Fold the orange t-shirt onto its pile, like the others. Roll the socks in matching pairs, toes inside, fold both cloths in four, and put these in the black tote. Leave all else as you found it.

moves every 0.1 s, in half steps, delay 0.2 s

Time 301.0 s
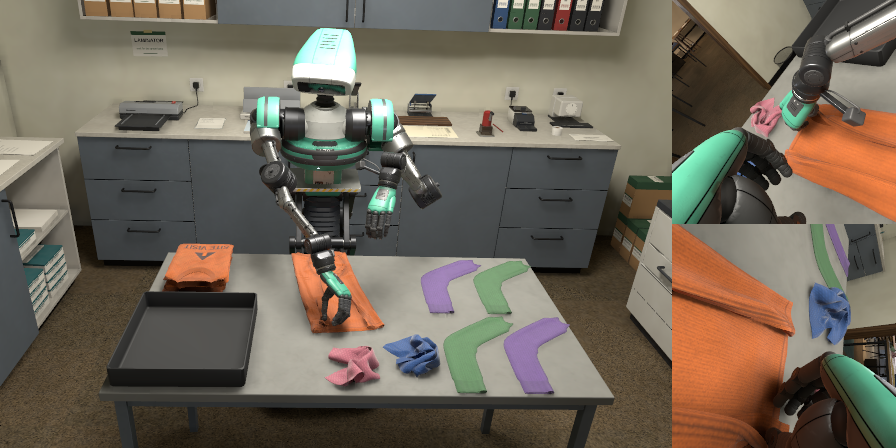C526 R500743596471587461592514462021t515529625i521565626m504565625r488566622l472568609e455674694 L533695645502600505538495592037t515479625i521427625m504427625r487427622l472425610e583693721

R489450513501502497500t500501500i500499500m500499500r500499500l500499500
R486464511501504494500
R481480507504510488500t500502500r500495500l500495500
R474492507506516482500t501508498i500496499m500498499r500496500
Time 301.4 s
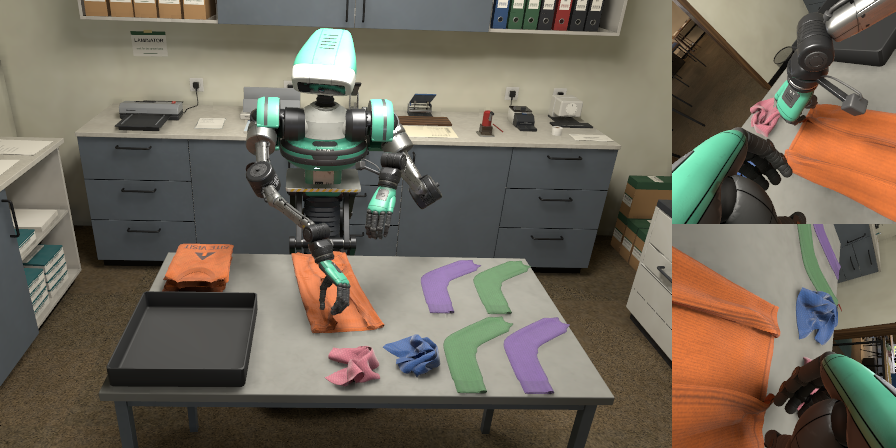C526 R498733599472588462591512461023t515528625i521566626m504566625r488566622l472568609e440674691 L533695645502600505538495592037t515479625i521427625m504427625r487427622l472425610e583693721

R465502505508518479500t500503500i500497500m500497500l500498500
R463506504507520477500t500504500i500495500m500495500r500497500l500497500
R466508502506520475500i500496500r500495500l500495500
R471510502507520477500t500504500i500494500m500495500
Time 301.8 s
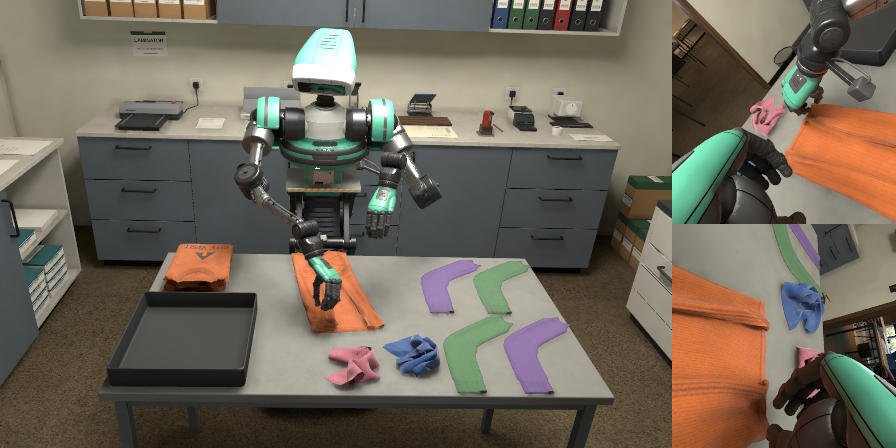C526 R492733600481593469587501450015t515532624i521562626m504563625r488562622l472564609e430677692 L533695645502600505538495592037t515479625i521427625m504427625r487427622l472425610e583693721

R479516501506516482500t500504500m500495500r500496500l501496500
R493528500503510489500t500503499i500498499m500499499
R499538498501504494500t501512496i500494497m500497498
R501538497t500501500i500499500m500499500
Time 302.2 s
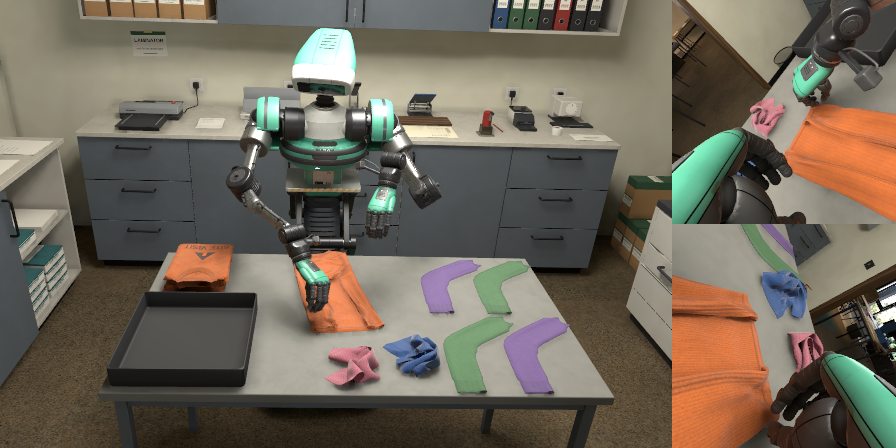C526 R488736601490596474580492441006t515536624i521557626m504558625r488557622l472559609e426680694 L533695645502600505538495592037t515479625i521427625m504427625r487427622l472425610e583693721

R504530500t500506498i500496499m500497500
R514518501t501512496i499493498m500496499
R521510499t502515494i499491497m500496498r500495500l500495500
R524506501t500495502i500503501m500501501r500500499l500501500
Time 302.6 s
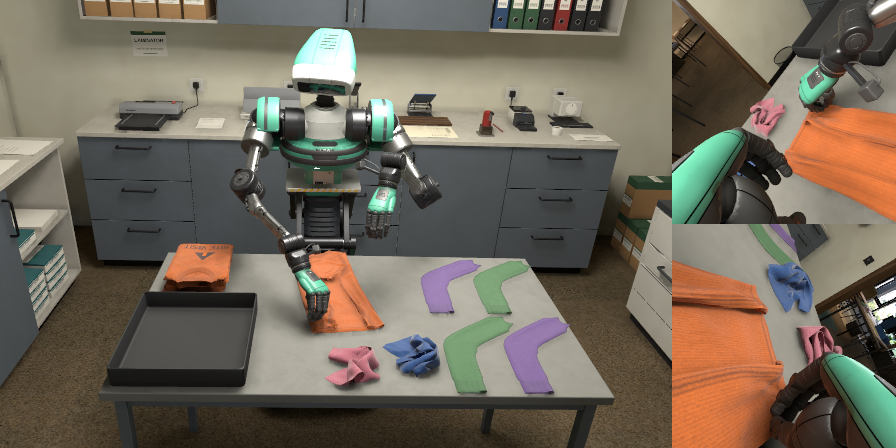C526 R489744600491596474579491440000t515542622i521553624m504555625r488556622l473558609e429683695 L533695645502600505538495592037t515479625i521427625m504427625r487427622l472425610e583693721

R527504502t500493503
R529500501r500503500l500503500
R532500502
R535502504
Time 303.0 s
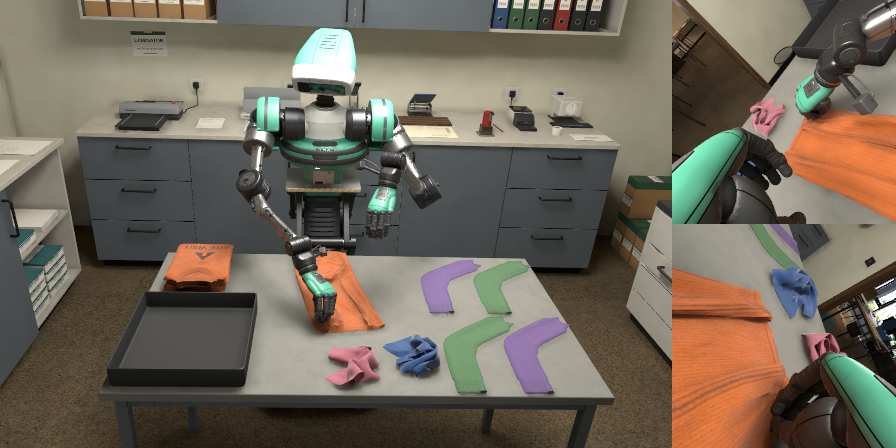C526 R495745600491596474579491440001t515539624i521555625m504555625r488555621l473558609e434683695 L533695645502600505538495592037t515479625i521427625m504427625r487427622l472425610e583693721

R537502503
R539500502i500501501
R539500502
R537500503
